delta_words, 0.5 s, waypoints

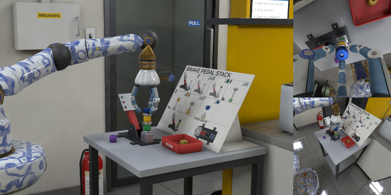R 2 301 1543, -1 100 1, -38 0 -92, 42, tips 0 -29 146, 25 14 146, -25 15 147. Camera 1271, 0 16 99, 100 0 0

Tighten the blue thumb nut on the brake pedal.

R up 1 tipaway 1 ccw 67 tipright 1 close 1t500500500i500500500m500500500
